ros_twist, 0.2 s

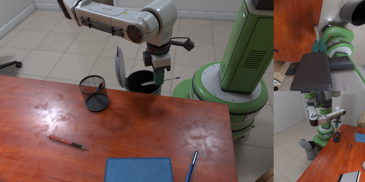R 291 378 815, -4 0 -100, 38 -93 -1, 7. Camera 245 859 1278, 17 -66 -73, -98 -21 -4

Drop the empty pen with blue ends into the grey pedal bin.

twist: {linear: {x: 0.176, y: -0.161, z: -0.007}, angular: {x: 0.00, y: 0.08, z: -0.19}}
gripper: {position: 0.000}
